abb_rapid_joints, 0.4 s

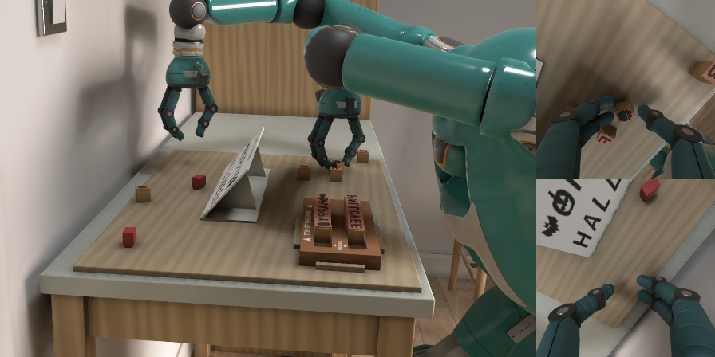R joints 135 71 -98 82 110 -87 11, 596 -261 87, -1 0 -100, 90 45 0, 30, tips 0 -24 145, 12 23 146, -12 23 146. L joints 136 1 -74 82 -82 89 -50, 300 -234 38, 2 0 -100, -94 -35 -1, 31, tips 0 25 146, 12 -23 147, -12 -23 146. Torso joints 322. Base. Camera 559 1097 382, -9 -96 -28, -100 8 3
T_ROB_R: MoveAbsJ [134.9,70.6,-97.6,81.6,110.2,-86.6,10.5], vmax, fine, tool0;
T_ROB_R: g_MoveTo 30.2;
T_ROB_R: Set_thumb [0.0,-24.2,145.3];
T_ROB_R: Set_index [11.5,23.2,146.4];
T_ROB_R: Set_middle [-11.5,22.9,146.1];
T_ROB_L: MoveAbsJ [135.7,1.3,-74.4,81.6,-82.4,89.4,-50.4], vmax, fine, tool0;
T_ROB_L: g_MoveTo 31.2;
T_ROB_L: Set_thumb [0.0,24.9,145.9];
T_ROB_L: Set_index [11.5,-23.4,146.7];
T_ROB_L: Set_middle [-11.5,-23.4,146.3];
Set_torso [322.0];
Set_base [0.0,0.0,0.0];

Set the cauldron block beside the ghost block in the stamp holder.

T_ROB_R: g_MoveTo 30.5;
T_ROB_R: Set_thumb [0.0,-23.5,145.5];
T_ROB_R: Set_index [11.5,23.5,146.5];
T_ROB_R: Set_middle [-11.5,22.6,145.7];
T_ROB_L: MoveAbsJ [135.4,1.3,-74.7,81.7,-82.7,89.1,-50.4], vmax, fine, tool0;
T_ROB_L: g_MoveTo 15.8;
T_ROB_L: Set_thumb [0.0,17.3,145.9];
T_ROB_L: Set_index [11.5,-15.8,146.7];
T_ROB_L: Set_middle [-11.5,-16.4,146.8];
Set_base [-0.1,0.1,0.0];
